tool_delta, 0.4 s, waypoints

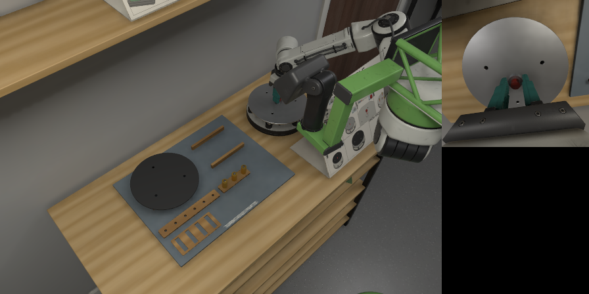R 220 1023 1092, 0 100 0, -75 0 -66, 30. Base. Camera 1120, -1 77 63, 100 1 0

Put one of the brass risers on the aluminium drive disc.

R504507485500500500500 B500499500
